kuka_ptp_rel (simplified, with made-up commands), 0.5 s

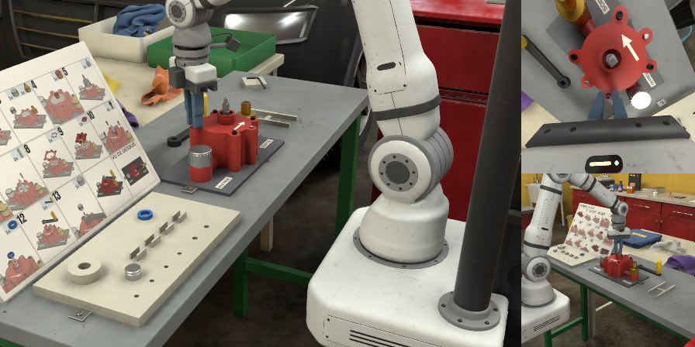R joints 9 14 112 -1 55 115, 504 -70 83, -1 -1 -100, -84 54 0, 15. Torso joints 441. Camera -95 989 558, 35 -83 -44, -92 -40 1

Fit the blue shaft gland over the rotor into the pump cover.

PTP_REL {A1 -8.42, A2 -4.31, A3 0.73, A4 0.37, A5 2.82, A6 8.20}
GRIP(37.6)
